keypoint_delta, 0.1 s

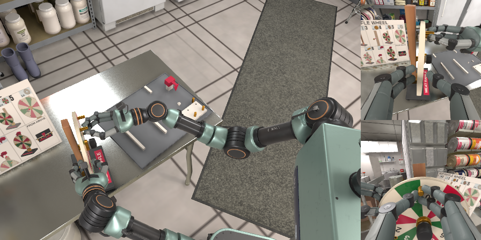R -240 821 531, -93 -1 -37, -37 2 93, 0, tips 0 -11 146, 12 10 147, -12 1 144. L -225 853 419, -33 50 80, 92 0 39, 21, tips 0 20 146, 12 -19 147, -12 -18 147. Base. Camera 1127, 6 81 58, 100 -8 0

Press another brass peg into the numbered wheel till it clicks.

R501500500t500501500i500499500m500500500 L500500500490500496509500504t500495500i500506500m500506500 B500500500
